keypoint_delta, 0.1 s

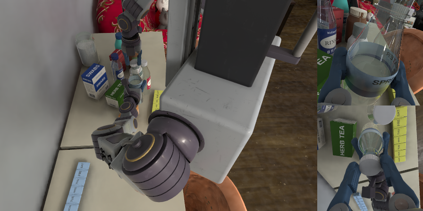R -102 551 708, 0 100 1, 100 0 -1, 30. L -101 670 709, 8 6 99, 100 0 -8, 65. Base. Camera 1536, 0 76 65, 100 0 0

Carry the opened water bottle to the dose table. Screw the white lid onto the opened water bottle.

R500501497530499499469499500 L500500500490500501509500499 B500500500
